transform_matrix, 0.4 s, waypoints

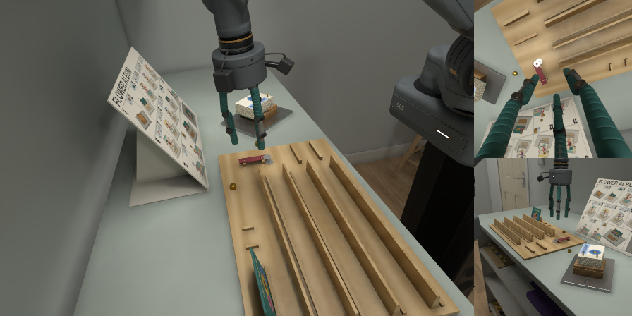R 509 -41 120, -8 -4 -100, -35 94 -1, 62. Camera 606 514 461, -9 -81 -58, -98 17 -9
matrix: -0.934 -0.349 -0.076 0.509 -0.347 0.937 -0.037 -0.041 0.084 -0.008 -0.996 0.120; gripper: 0.062

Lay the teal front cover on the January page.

matrix: -0.993 -0.030 -0.113 0.539 -0.027 0.999 -0.028 0.076 0.114 -0.024 -0.993 0.120; gripper: 0.052
